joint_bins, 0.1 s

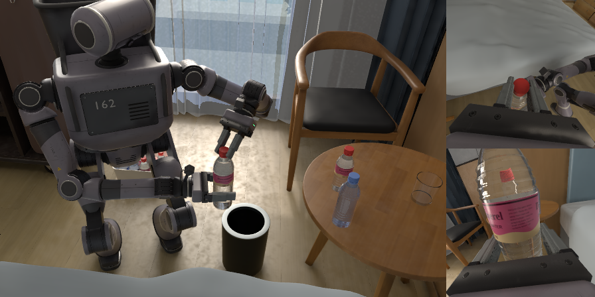R joints 32 -9 -67 75 -113 10 -41, 382 280 693, 26 96 -3, 96 -26 -1, 78. L joints 7 59 18 133 -86 79 -12, 377 258 834, 47 -62 -63, -80 -60 0, 30. Torso joints 152. Camera 1227 -74 1533, -75 29 -60, 35 94 2

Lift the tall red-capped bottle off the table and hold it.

128 128 128 128 129 128 128 198 128 128 128 128 128 128 128 62 128
